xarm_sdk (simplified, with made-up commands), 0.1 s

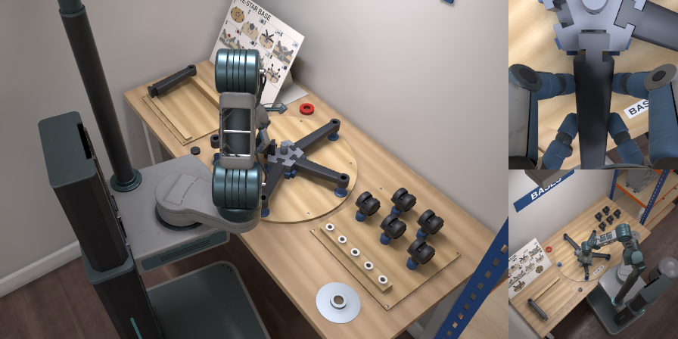R 339 181 98, 1 0 -100, -94 -35 0, 49, tips 0 -35 156, 36 0 157, 0 33 157, -33 0 156. Base. Camera -83 -820 1130, 27 63 -73, 91 -41 -1
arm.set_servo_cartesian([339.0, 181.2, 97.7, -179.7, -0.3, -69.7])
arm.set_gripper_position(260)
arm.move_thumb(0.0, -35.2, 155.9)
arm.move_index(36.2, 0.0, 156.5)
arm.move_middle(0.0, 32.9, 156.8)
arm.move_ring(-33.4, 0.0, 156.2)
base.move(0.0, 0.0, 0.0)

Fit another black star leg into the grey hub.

arm.set_servo_cartesian([338.6, 180.8, 87.7, -180.0, -0.6, -69.4])
arm.set_gripper_position(182)
arm.move_thumb(0.0, -2.8, 139.1)
arm.move_index(-11.8, 1.0, 126.5)
arm.move_middle(-1.0, -16.1, 122.9)
arm.move_ring(12.6, 1.0, 126.2)
